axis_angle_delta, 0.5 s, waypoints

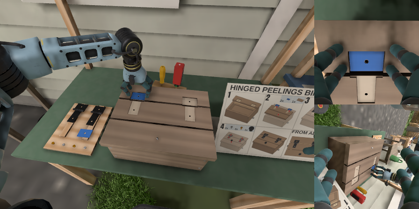R 273 -291 320, -8 82 -57, -20 54 82, 99, tips 19 -58 131, 19 58 131, -19 58 131, -19 -58 131. L 546 148 171, 11 -1 -99, 0 -100 1, 67, tips 19 42 131, 19 -42 131, -19 -40 131, -19 40 131. Base. Head 8 49. Camera 130 10 581, 65 9 -76, 14 -99 0

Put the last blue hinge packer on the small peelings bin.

right position: 0.0 0.0 0.0; rotation: -0.96 -0.27 -0.08 0.1; gripper: 10.0; thumb: 0.0 0.0 0.0; index: 0.0 -0.1 0.0; middle: 0.0 0.0 0.0; ring: 0.0 -0.1 0.0
left position: -0.3 0.7 1.5; rotation: 0.25 -0.97 0.02 0.2; gripper: 7.3; thumb: 0.0 0.3 0.0; index: 0.0 -0.3 0.0; middle: 0.0 -0.4 0.0; ring: 0.0 0.5 0.0
base: 0.0 0.0 0.0
